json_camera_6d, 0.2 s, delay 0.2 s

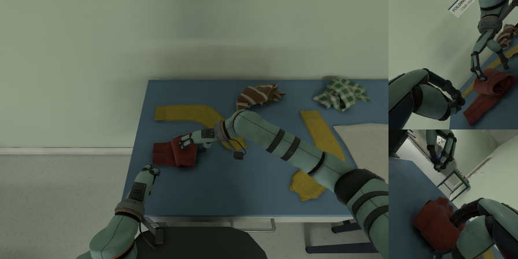R -6 67 604, -34 54 77, -94 -22 -26, 52, tips 13 7 104, 18 71 105, 3 72 106. L -113 128 513, 10 -4 99, -12 99 5, 0, tips 11 -40 102, 20 -40 103, 2 -41 106. Base. Head 0 48. Camera 1365, 0 -58 -82
{"right": {"position": [-0.006, 0.067, 0.604], "rotation": [-0.033, 0.814, -0.580, -0.939, -0.224, -0.260], "gripper": 0.052, "thumb": [0.013, 0.007, 0.104], "index": [0.018, 0.071, 0.105], "middle": [0.003, 0.072, 0.106]}, "left": {"position": [-0.113, 0.128, 0.513], "rotation": [0.988, 0.125, -0.093, -0.121, 0.991, 0.053], "gripper": 0.000, "thumb": [0.011, -0.040, 0.102], "index": [0.020, -0.040, 0.103], "middle": [0.002, -0.041, 0.106]}, "base": [0.000, 0.000, 0.000], "head": [0.000, 0.839]}

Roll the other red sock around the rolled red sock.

{"right": {"position": [-0.006, 0.072, 0.611], "rotation": [-0.034, 0.814, -0.579, -0.940, -0.224, -0.259], "gripper": 0.052, "thumb": [0.013, 0.008, 0.104], "index": [0.018, 0.070, 0.105], "middle": [0.003, 0.072, 0.106]}, "left": {"position": [-0.122, 0.128, 0.513], "rotation": [0.984, 0.141, -0.107, -0.136, 0.989, 0.053], "gripper": 0.000, "thumb": [0.008, -0.038, 0.103], "index": [0.020, -0.039, 0.102], "middle": [0.002, -0.042, 0.106]}, "base": [0.000, 0.000, 0.000], "head": [-0.001, 0.839]}
